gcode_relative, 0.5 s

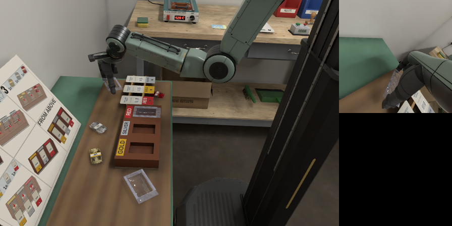R 621 -198 52, 0 0 -100, 52 -85 0, 66, tips 20 -8 149, 20 102 150, 8 52 85, -13 49 76. Base. Camera 357 719 613, 0 -80 -61, -100 -4 5

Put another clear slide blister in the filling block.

G91 G1 X0.9 Y-0.2 Z18.2 A0.0 B0.0 C0.0 S50.1
M100 (thumb) -0.9 -0.4 -0.5
